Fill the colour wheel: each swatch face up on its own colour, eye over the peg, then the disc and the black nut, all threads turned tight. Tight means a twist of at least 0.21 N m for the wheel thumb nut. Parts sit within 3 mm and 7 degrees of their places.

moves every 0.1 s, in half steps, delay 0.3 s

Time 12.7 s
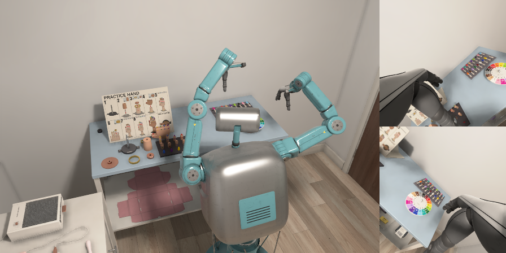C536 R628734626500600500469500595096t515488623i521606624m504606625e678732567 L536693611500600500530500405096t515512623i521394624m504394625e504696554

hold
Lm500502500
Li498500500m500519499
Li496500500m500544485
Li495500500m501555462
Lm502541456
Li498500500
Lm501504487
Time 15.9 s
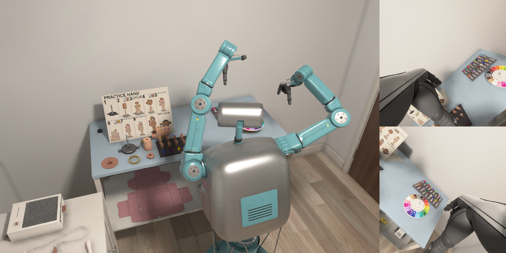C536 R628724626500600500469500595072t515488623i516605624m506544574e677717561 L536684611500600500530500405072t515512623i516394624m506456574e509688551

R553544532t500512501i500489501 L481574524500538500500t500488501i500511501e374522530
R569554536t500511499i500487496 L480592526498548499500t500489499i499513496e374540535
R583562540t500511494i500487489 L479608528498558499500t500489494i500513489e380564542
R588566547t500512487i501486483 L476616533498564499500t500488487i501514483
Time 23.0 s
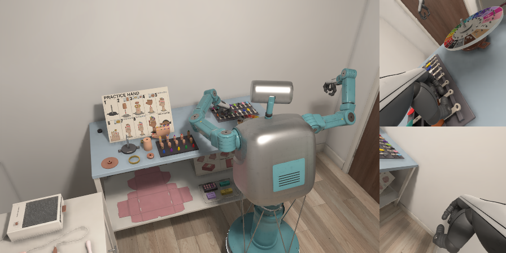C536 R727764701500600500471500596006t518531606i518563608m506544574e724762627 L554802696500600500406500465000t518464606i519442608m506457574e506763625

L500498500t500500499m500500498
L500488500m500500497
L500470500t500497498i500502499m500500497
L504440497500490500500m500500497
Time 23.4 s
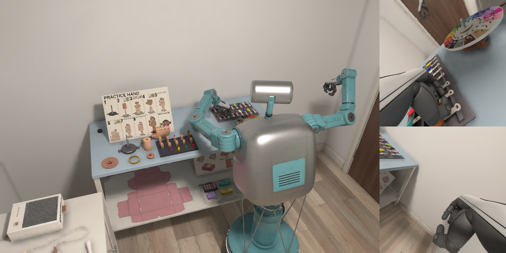C536 R727764701500600500471500596006t518531606i518563608m506544574e724762627 L554802696500600500406500465000t517465607i519446608m506457574e506763625

L509416491500476500500t501497499m500500497
L521402481500460500500t501498499
L532398473500452500500e472446488
L542400466500452500500m500500499e479440489
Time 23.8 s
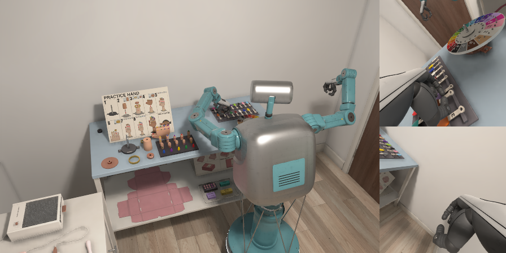C536 R727764701500600500471500596006t518531606i518563608m506544574e724762627 L554796696499600500407499462000t517465606i519446608m506456571e505760625

L547410461498456499500
L540434466499468497500
L527456478499480497500
L513478488500490500500
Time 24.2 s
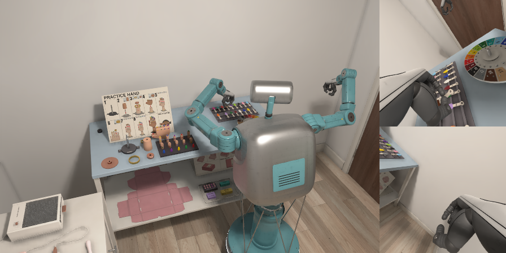C536 R727764701500600500471500596006t518531606i518563608m506544574e724762627 L560775691499600500424499435000t518465606i519446608m506456569e500749623

L505494496500496500500
hold
hold
L508506488500496500500
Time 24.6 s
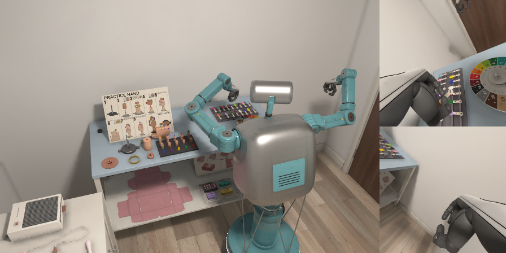C536 R727764701500600500471500596006t518531606i518563608m506544574e724762627 L566764686500600500436500423000t518465606i519446608m506456568e500743623

L519516472500488500500
L533532449501476503500
L544546432502464505500
L547558430502452505500
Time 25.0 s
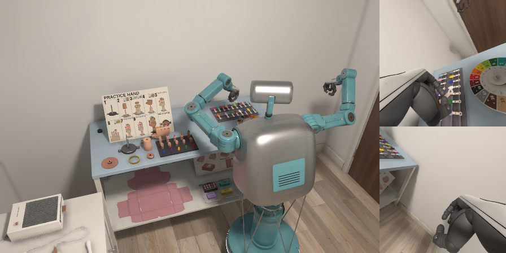C536 R727764701500600500471500596006t518531606i518563608m506544574e724762627 L567765685500600500438500422000t518465606i519446608m506456568e500743623

L543566439502448505500
L526570462501462503500e523516516
L510568485501480503500e512522508
L502550496
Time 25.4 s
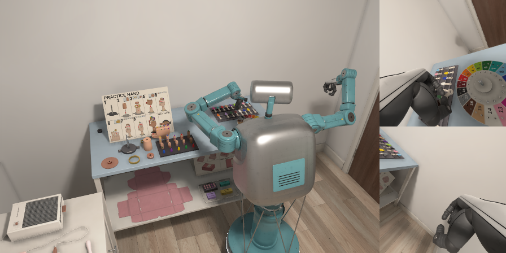C536 R727764701500600500471500596006t518531606i518563608m506544574e724762627 L575774672497600501459499409000t518465606i519446608m506456568e500744623

L501528498
L500514500
hold
hold
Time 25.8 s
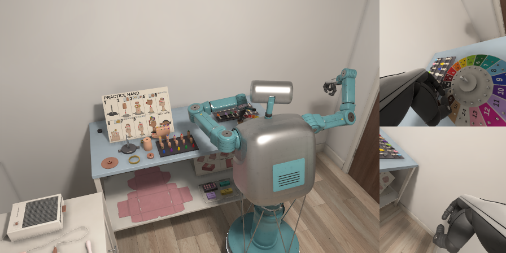C536 R727764701500600500471500596006t518531606i518563608m506544574e724762627 L578787667494600501477500403000t518465606i519446608m506456568e504748626

hold
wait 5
L500502500501500498500
L498506499
L497510501
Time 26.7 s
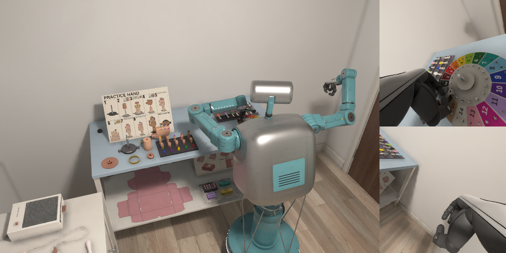C536 R727764701500600500471500596006t518531606i518563608m506544574e724762627 L578789667494600501476499403000t518465606i519446608m506456568e504749626

L498510504
L499510502
L500508500
L500506500
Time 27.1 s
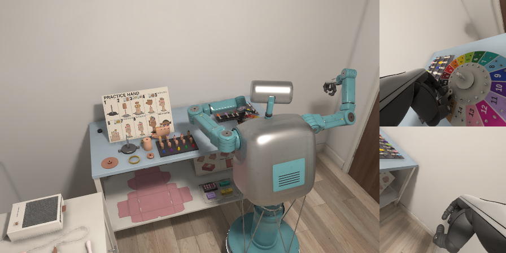C536 R727764701500600500471500596006t518531606i518563608m506544574e724762627 L578790667495600501476500403000t518465606i519446608m506456568e503750625

hold
hold
R482498504500498500500 L500500500
R461496511500496500500 L500498500t500499500i500501500
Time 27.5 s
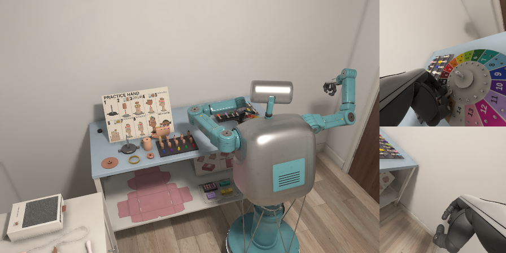C536 R727764701500600500471500596006t518531606i518563608m506544574e724762627 L578792667495600501476500403000t518465606i519446608m506456568e503751625

R433490522500492500500 L500496500t500501500i500499500
R409486528500488500500 Lt500502500i500498500
R395486529500486500500e494468520 L500496500t500503500i500497500
R392488530501486503500e476492546 Lt500506501i499492500m500500502
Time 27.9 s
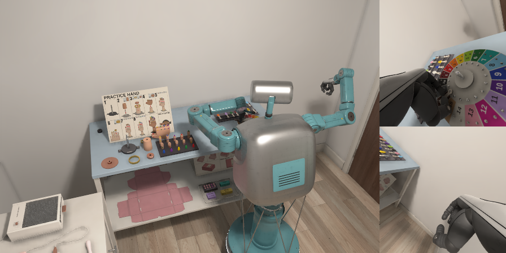C536 R721763703500600500469500595007t518531606i518563608m506544574e724761627 L578792667495600501476500403000t518465606i519446608m506456568e503751625

R391488534501486503500 L500496500t500503501
R390486536501486503500 L500496500t500501500m500499503
R389484533500486500500 L500486500m500500502
R391484532500486500500 L500472500m500500502
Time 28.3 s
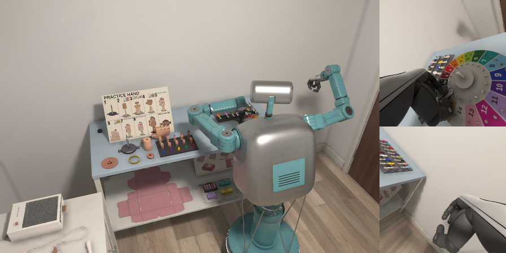C536 R699760709500600500460500592007t518531606i518563608m506544574e722756632 L578791667495600501476500403005t518469607i518440608m506456569e503751625

R391484532502488501500 L497446501501498498500m500500502
R391486532502488501500 L494422504499498497500m500500502
R391486532500486500500 L481408511498500495500m500500502e488450489
R394486531500486500500 L467410517497500492500
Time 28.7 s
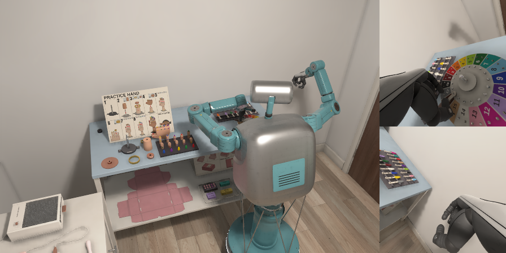C536 R676757717500600500451500587007t518531606i518563608m506544574e709759648 L578786667495600501476500403007t518469606i518437608m506456572e503749625

R408488527502488501500 L466430518
R426490521502492501500 L473456513499498497500
R460496513 L487480507
R486498506500498500500
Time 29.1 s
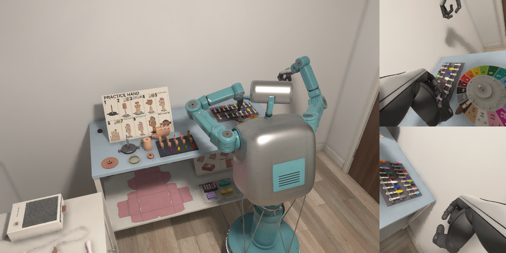C536 R653754723501600500443501582007t518531606i518563608m506544574e694757660 L573768670500600500477500403007t518469606i518437608m506456574e501740623

hold
hold
L500500500
B499499505
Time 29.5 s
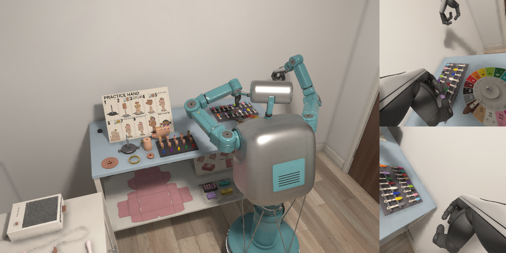C536 R646753726501600500440501580007t518531606i518563608m506544574e687755664 L570764671500600500478500402007t518469606i518437608m506456574e499738622

B498498513
B497495523
R498500499 B496493532
B495491541
B493489549
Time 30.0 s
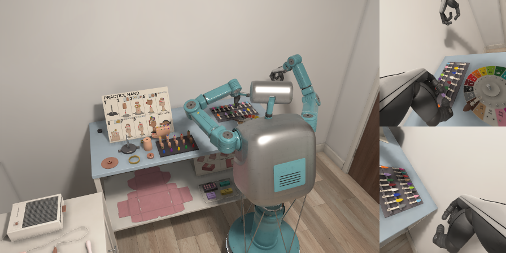C536 R642753726500600500438500579007t518531606i518563608m506544574e685755665 L568764670500600500480500402007t518469606i518437608m506456574e499738620

B492488556
B492486562
B492485567
B491484572
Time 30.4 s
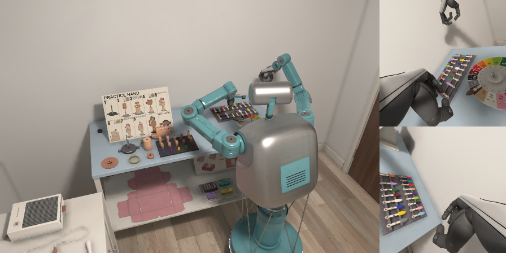C536 R622753728501600500428501569007t518531606i518563608m506544574e675755673 L557764662500600500494500400007t518469606i518437608m506456574e495738605

B491483576
B491482579
B490482580
B490482580
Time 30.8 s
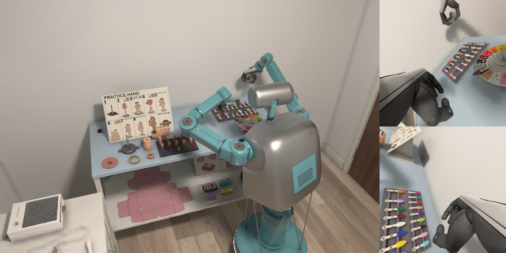C536 R591753725501600500415501553007t518531606i518563608m506544574e655755682 L541764647500600500515500401007t518469606i518437608m506456574e493738579

B491483578
B491483576
B491484573
B491485569
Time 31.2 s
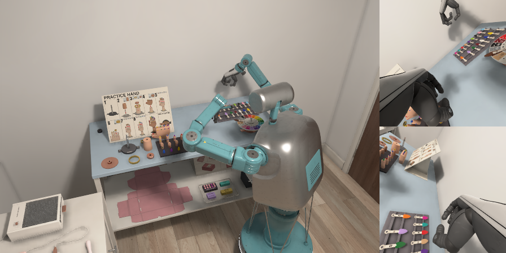C536 R557753714501600500405501530007t518531606i518563608m506544574e629755688 L527764626500600500539500408007t518469606i518437608m506456574e497738549

B492486564
B493487558
B494489551
B494491543
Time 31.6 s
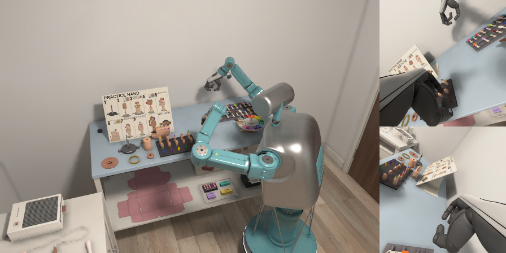C536 R529753697501600500400501509007t518531606i518563608m506544574e605755688 L520764605500600500558500419007t518469606i518437608m506456574e507738522

B495492534
B497494525
B498497516
hold
